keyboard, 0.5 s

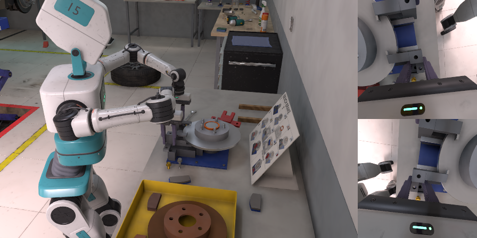R -42 830 1340, 3 99 10, 98 -1 -21, 36. L -5 830 1511, -1 99 -11, -98 1 21, 36. Base. Camera 909, 0 47 88, 100 0 0

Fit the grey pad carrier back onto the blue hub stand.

R> d23 s5 x10 L> d21 f1 s5 x36
